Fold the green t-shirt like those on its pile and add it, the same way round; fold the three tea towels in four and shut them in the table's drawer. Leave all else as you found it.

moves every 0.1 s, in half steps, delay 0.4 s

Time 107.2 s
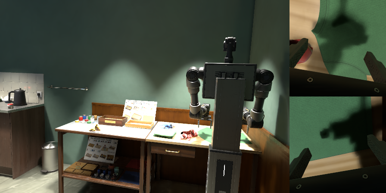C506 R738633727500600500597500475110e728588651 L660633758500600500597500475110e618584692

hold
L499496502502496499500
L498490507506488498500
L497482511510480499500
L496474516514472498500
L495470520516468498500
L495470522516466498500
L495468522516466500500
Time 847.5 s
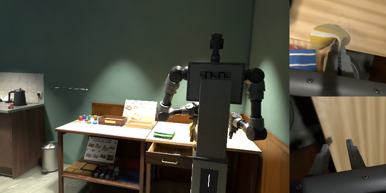C506 R692630677504592538523462590034e692591581 L616613695503592538597507476003e540581666

L442504482501500510500e453478502
L438508483499500511500e452478498
L437510488499500511500
L439512487497500513500
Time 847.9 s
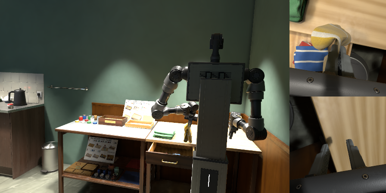C506 R691630677504592538523462590034e692591581 L603613690497592539596513477003e529577666

L439512489497500513500
L439512487497500513500
L439512487499498513500
L439512487499498513500
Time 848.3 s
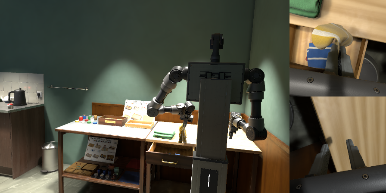C506 R692630677504592538523462590034e693591581 L592614687491592539595519477003e519573666

L439514487497500513500
L442518490497500511500
L445522494497498511500
L445528496495496512500
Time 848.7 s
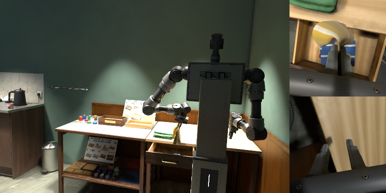C506 R692630677504592538523462590034e693591581 L578617685482591538593528477003e510568663

L448534499493496512500
L451538501492496510500
L451538501494496510500
L450536499494496510500
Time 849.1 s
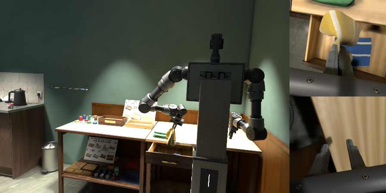C506 R691630677504592538523462590034e693591581 L567620683476590536591534477003e502564660

L451534501495496512500
L461528500496498509500
L473520501497498505500
L485510500499500502500
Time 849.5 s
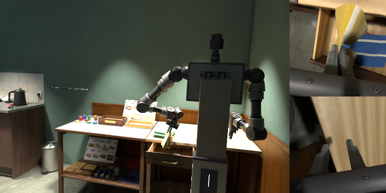C506 R691630677504592538523462590034e693591581 L555629683467589530589540478003e499563655

hold
hold
hold
hold
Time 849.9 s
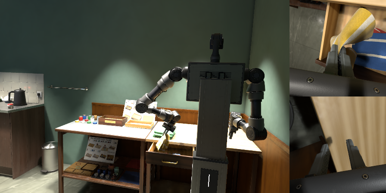C506 R691630677504592538523462590034e693591581 L546635683461588527587545478003e497563651

L502500499
hold
L502500501
hold
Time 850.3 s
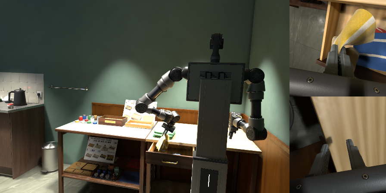C506 R692630677504592538523462590034e693591581 L546635683461588527586545478003e497563651

hold
hold
hold
hold
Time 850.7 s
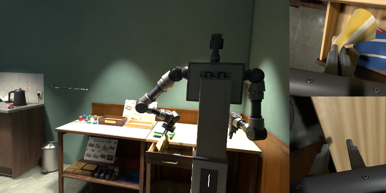C506 R691630677504592538523462590034e693591581 L546635683461588527586545478003e497563651

hold
hold
hold
hold
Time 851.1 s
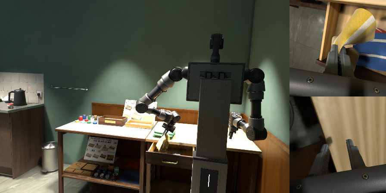C506 R692630677504592538523462590034e693591581 L546635683461588527586545478003e497563651

hold
hold
hold
hold
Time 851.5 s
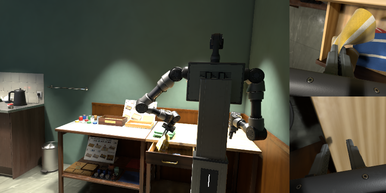C506 R692630677504592538523462590034e693591581 L546635683461588527586545478003e497563651

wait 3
L512500497e507502511
L523500494e515506517
L535502493e522512521
L543504491501500498500
L548504487
L548502487
L548502487499502498500
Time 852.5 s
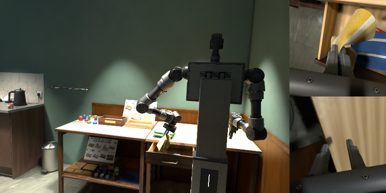C506 R691630677504592538523462590034e692591581 L549635682461588527586545478003e499564653

L548502487501502498500
L548504487
L549504489501500498500
L548506487
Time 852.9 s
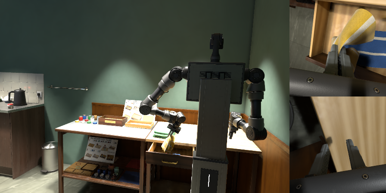C506 R691630677504592538523462590034e692591581 L559636680462588528587545478003e505568657

L548504487501500496500
L550506487501502496500
L548506487501502496500
L548506487
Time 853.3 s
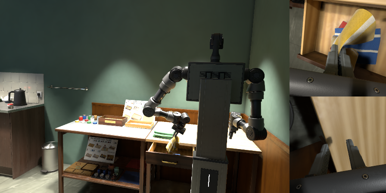C506 R692630677504592538523462590034e692591581 L569637677463588529587543478003e512572659

L546504488501500496500
L546508488501500496500
L543514489
L535526491497500497500
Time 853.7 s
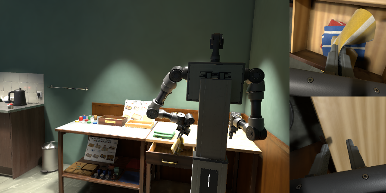C506 R692630677504592538523462590034e692591581 L579638674466589530588541477003e520576660

L523536494495498497500
L501540498493498496500
L485538504495498495500
L471536508494500493500
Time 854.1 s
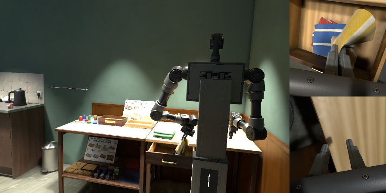C506 R692630677504592538523462590034e692591581 L588640672468590530589539477003e528579661

L467532509494500493500
L465532507494498491500
L467530507496498486500
L467528509497500482500
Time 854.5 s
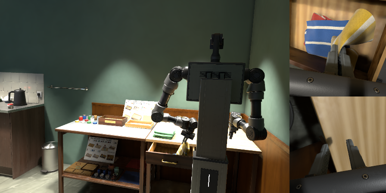C506 R692630677504592538523462590034e692591581 L588648672470592526591536477003e529582655

L466526511497502482500
L466526511495502483500
L464526512497500482500
L463526510497500482500
